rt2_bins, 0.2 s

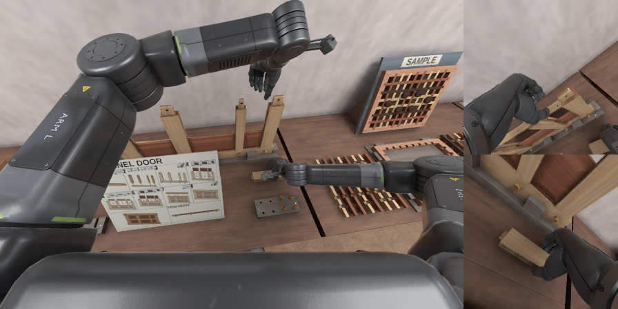R 406 -189 21, 0 0 -100, 99 14 0, 35, tips 15 20 125, 21 69 126, 4 69 125, -13 70 122, -28 70 109. L 528 -113 372, 3 1 -100, -100 -7 -3, 26, tips 15 -26 125, 21 -67 125, 4 -67 126, -12 -68 121, -27 -70 109. Base. Head 0 55. Camera 64 -1 672, 57 0 -82, 0 -100 0

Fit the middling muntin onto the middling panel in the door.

0 128 128 128 128 128 128 202 128 133 127 128 129 128 128 130 127 128 127 127 128 127 128 128 128 128 128 128 128 185 128 128 128 128 128 128 128 128 128 128 128 128 128 128 128 128 128 128 128 128
